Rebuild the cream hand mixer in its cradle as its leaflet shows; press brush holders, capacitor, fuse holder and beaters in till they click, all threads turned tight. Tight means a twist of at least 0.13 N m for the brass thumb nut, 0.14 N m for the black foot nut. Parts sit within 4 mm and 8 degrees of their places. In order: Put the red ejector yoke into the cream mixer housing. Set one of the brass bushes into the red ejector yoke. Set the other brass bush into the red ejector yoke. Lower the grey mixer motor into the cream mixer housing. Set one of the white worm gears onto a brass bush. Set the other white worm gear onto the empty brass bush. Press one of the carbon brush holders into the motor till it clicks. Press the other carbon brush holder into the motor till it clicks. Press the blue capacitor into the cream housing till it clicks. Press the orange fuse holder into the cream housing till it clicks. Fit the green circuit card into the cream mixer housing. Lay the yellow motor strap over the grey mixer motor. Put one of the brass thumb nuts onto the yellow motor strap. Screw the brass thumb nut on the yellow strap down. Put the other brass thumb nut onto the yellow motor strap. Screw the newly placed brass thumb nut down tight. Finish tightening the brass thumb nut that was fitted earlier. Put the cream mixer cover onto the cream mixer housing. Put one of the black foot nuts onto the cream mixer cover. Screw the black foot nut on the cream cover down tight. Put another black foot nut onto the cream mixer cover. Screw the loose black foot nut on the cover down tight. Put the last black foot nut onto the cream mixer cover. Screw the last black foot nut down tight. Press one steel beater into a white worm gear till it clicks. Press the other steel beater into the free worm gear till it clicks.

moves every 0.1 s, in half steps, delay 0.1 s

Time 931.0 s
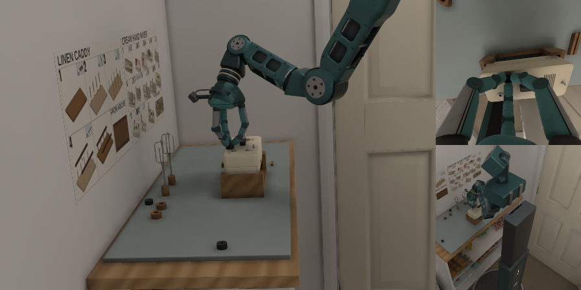C515 R501595620500600500568500573011t500486653i512507652m488507653e561558592

R500512498500614500500
R500512498500622500500
R498508500500624500500
R498502500500608500500
R498496500502524502500
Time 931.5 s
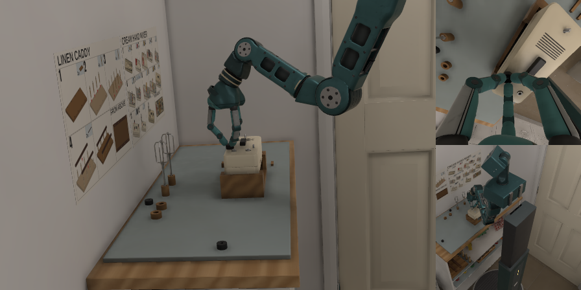C515 R501595620501600499598499482010t500486652i512507653m489507652e567563583

R500492500502436502500
R500494502502390500500
R500498504500388502500
R498498504500430502500
R498498502500474502500
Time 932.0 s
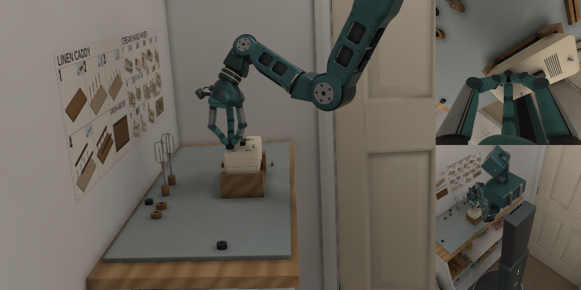C515 R501594620500600500591500542010t500487652i512507653m488507653e565561587

hold
hold
hold
hold
R500506502500452498500
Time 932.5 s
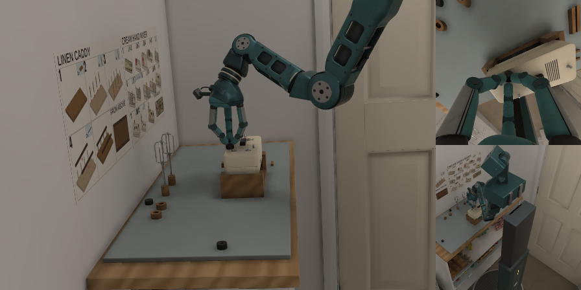C515 R501594620500600500588500547010t500487652i512507653m488507653e564560589

R498512500500418498500
R498514500500480500500
R500514500500568500500
R500512498500612500500
R500512498500622500500t500499501
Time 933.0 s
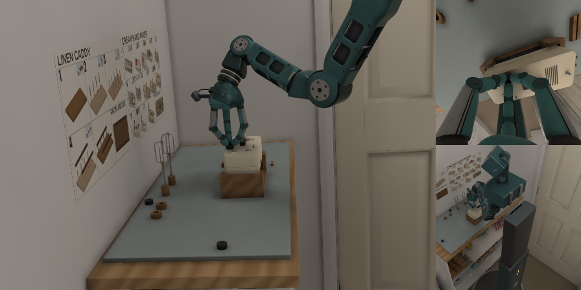C515 R501595620500600501589499546010t500487652i511507652m488507652e563559590

R500508498500624500500
R498504500500608502500
R498498500500526502500
R500492500500436500500
R500494502500390500500
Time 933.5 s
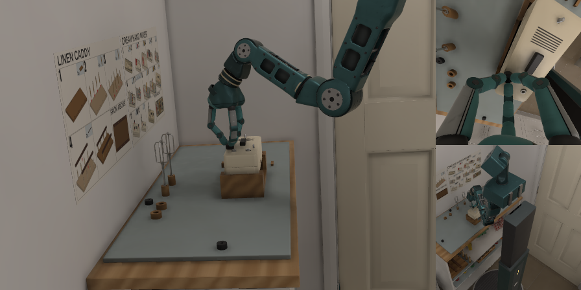C515 R501595620501600500599499484011t500486653i512507653m488507653e567564582

R498498502500380502500
R498506502500378502500
R500510500500396500500
R498512500498478500500t500501500
R500514498498568500500
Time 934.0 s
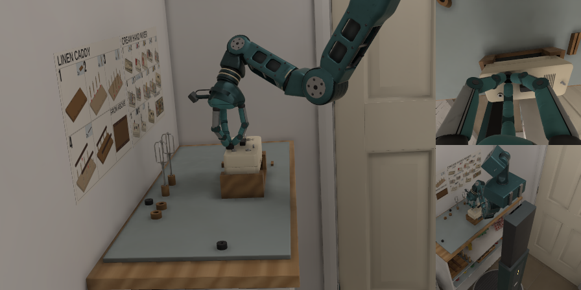C515 R501595620500600501568499573011t500486653i512507652m488507653e561558591

R502514498500614500500
R502512498500624500500
R500508498500624500500t500500499
R500504498500606500500
R500498498500524500500
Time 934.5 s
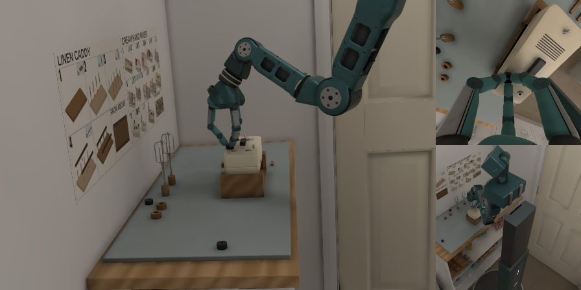C515 R501595620501600500598499482011t500486653i512507652m488507653e567563583

R500492498500436500500
R498494502500392500500
R498498504500380502500
R500506502500378502500
R500510502500396502500
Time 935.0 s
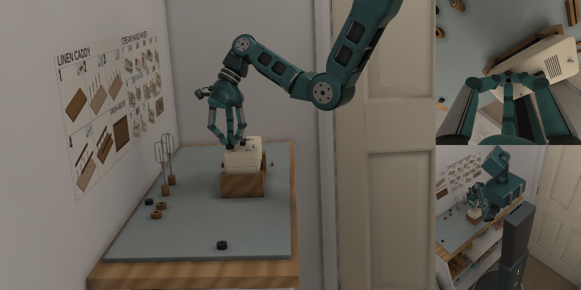C515 R501594620501600500588499548010t500486652i512507653m488507653e564561588

R498510500498480500500
R500514500498568500500t500500501
R500514498500614500500
R500512498500624500500
R500508498500624498500
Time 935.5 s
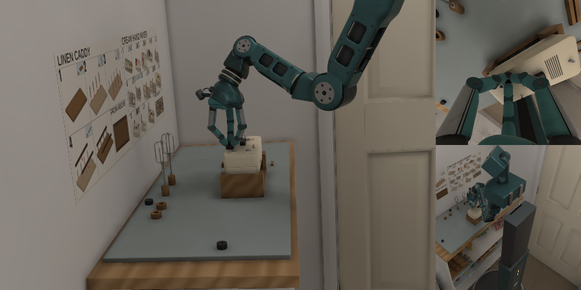C515 R501595620500600500597500525010t500487652i511507652m488507653e565561587

R500504498500608500500t500499501
R500498500502524500500i501500501
R500494500502434500500
R500494500500390500500
R500498502500382502500
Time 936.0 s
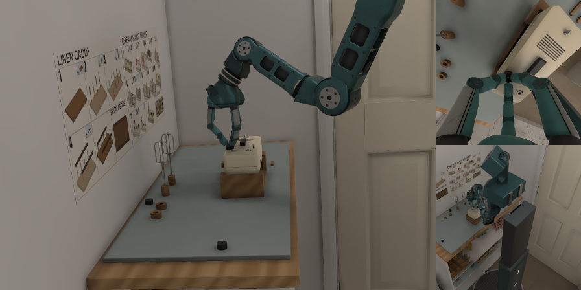C515 R501594619501600500600499506011t500486653i512507653m488507653e567563583

R500504504500380502500
R498510502498396500500t500500499i499500499
R498512500498480500500
R500514500500568500500
R500512500500612500500
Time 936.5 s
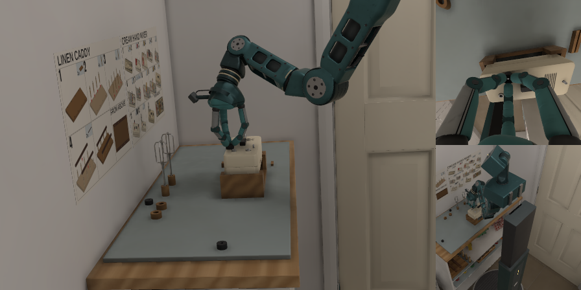C515 R501595620500600500577500563011t500487652i512507652m488507652e561558591

R500510500500624500500
R498508500500626500500
R498502500502608500500m501500500
R500496500502524500500t500503499i495497498m505497498
R500492500502434500500t500505498i493496496m507496496
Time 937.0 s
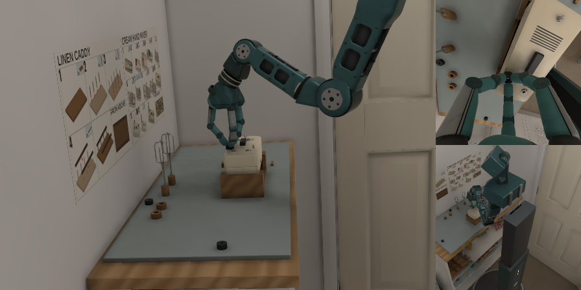C515 R501595620501600499596499472011t500486652i512507652m489507652e567564582

R500494502500390502500t500505498i492496496m507496496
R498498504500382502500t500498501i501500500m497502501
R498504504500380502500m495503503
R498510502500396502500t500497502
R498512500500480500500
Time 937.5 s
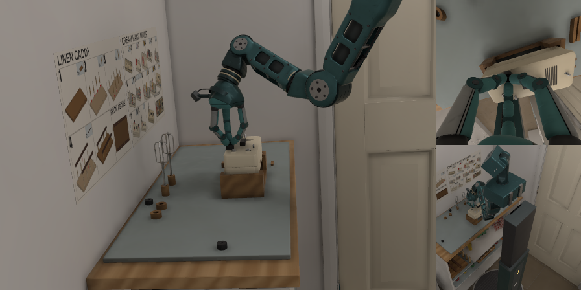C515 R501595620500600500576500565007t500487652i510506651m491505651e563559590

R500516500500568498500i502501502m497502502
R500516500498612500500
R500514500500624500500i503502503m496502503
R500512498500624500500m496503503
R500506498500606500500m495503503
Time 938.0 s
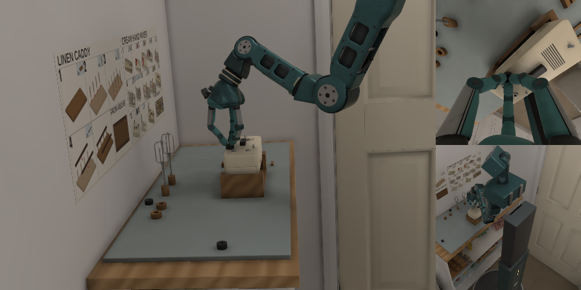C515 R501595620501600500600499503006t500487653i509505651m491505651e566562585

R500500498500526500500i505503503
R500496500502436500500m495503503
R500496502502390500500i505503502m498501501
R500498504500388502500m501499499
R498500504498430502500i499500500
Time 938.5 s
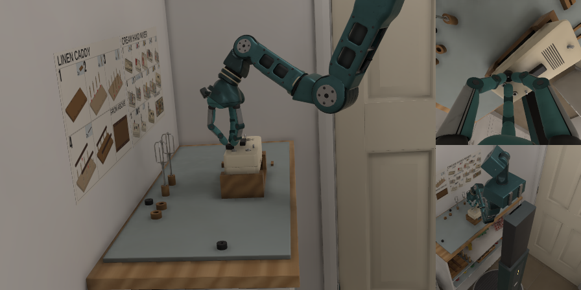C515 R501594620501600501596499527014t500487653i514508654m486508654e566562585

R498500502500474502500i497499499m502499499
hold
Ri498499499
hold
hold
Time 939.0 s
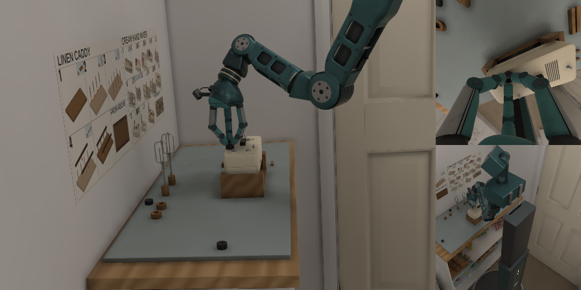C515 R501594620500600500588500547011t500487653i512507653m488507653e564560589

R500506502498452500500
R500512500498418500500
R498512500500480500500
R500514498500568498500
R500514498500614498500
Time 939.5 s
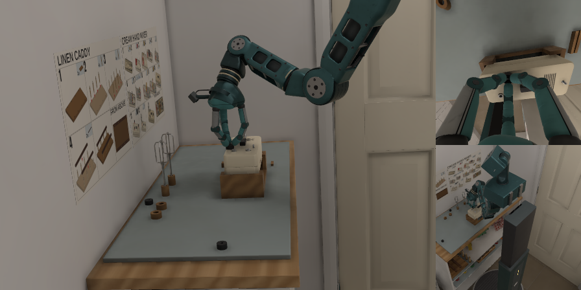C515 R501595620500600500578500563010t500487653i511506652m488507653e561558591

R500512498500622500500
R500508498500624500500
R498504498500608502500
R498498500500524502500
R500492500500434500500
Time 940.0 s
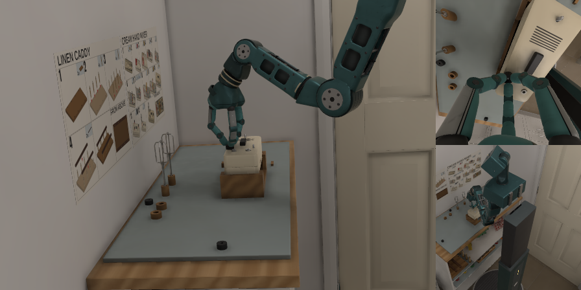C515 R501595620500600500596500471010t500487653i512507653m488507653e567564581

R500494500500390500500
R500500502500380500500
R500506502500378502500
R498512502498396502500
R498514500498480500500
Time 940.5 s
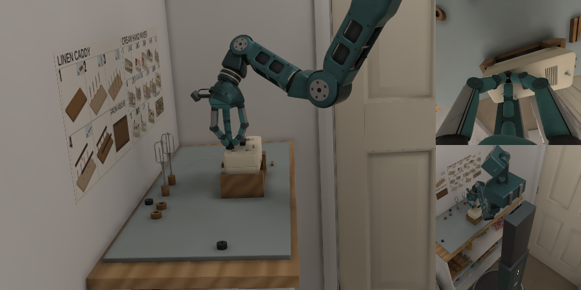C515 R501595620500600501576500565010t500487653i512507653m488507653e563559590

R500518498500568498500
R500518498500612498500t500499500
R500516498500622500500
R500512498500624500500
R500506498500608500500i501501501
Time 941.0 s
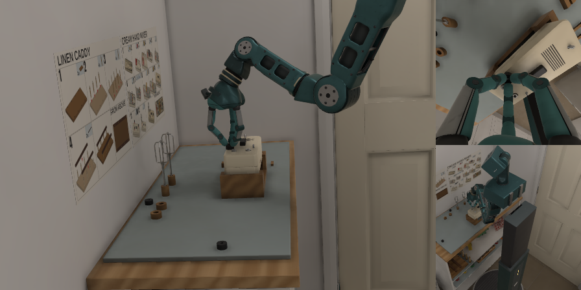C515 R501595620500600500600500503010t500487652i511506652m488507653e566562585

R498498498500524500500
R498492498500436500500m501499500
R500494500500392500500
R502498504500380502500
R500506504498380502500
